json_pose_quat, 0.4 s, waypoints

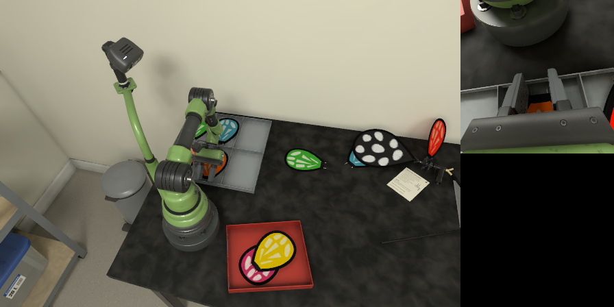R 115 130 24, -59 -58 -56, -70 71 0, 32. Camera -48 -457 868, 27 58 -77, 87 -50 -7
{"arm": {"position": [0.115, 0.130, 0.024], "rotation": [0.435, 0.335, -0.817, 0.177], "gripper": 0.032}}

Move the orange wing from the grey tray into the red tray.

{"arm": {"position": [0.115, 0.130, 0.034], "rotation": [0.434, 0.338, -0.816, 0.178], "gripper": 0.019}}
